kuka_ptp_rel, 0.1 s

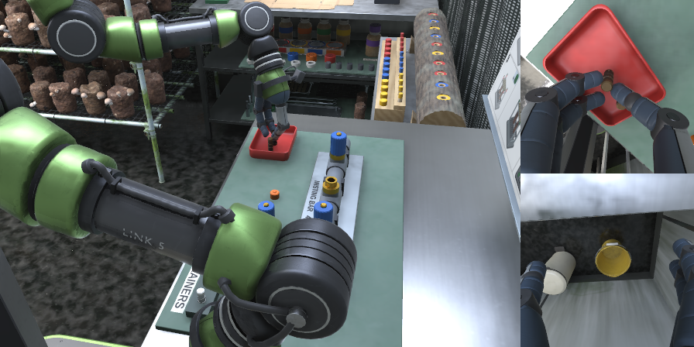R joints 5 45 32 -3 -116 -5, 624 -270 88, 0 0 -100, 100 0 0, 126, tips 0 -75 146, 12 74 147, -12 74 147. L joints 26 11 80 36 -81 105, 530 381 53, -4 4 -100, 69 -72 -5, 6, tips 0 12 145, 12 -13 147, -12 -9 145. Torso joints 829. Base. Camera 728 -549 617, -20 79 -58, 98 21 -4

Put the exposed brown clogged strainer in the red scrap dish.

L: GRIP(13.3)
L: SET_thumb({thumb_x 0.0, thumb_y 1.7, thumb_z 0.0})
L: SET_index({index_x 0.0, index_y -1.7, index_z 0.1})
L: SET_middle({middle_x 0.0, middle_y -1.7, middle_z 0.0})
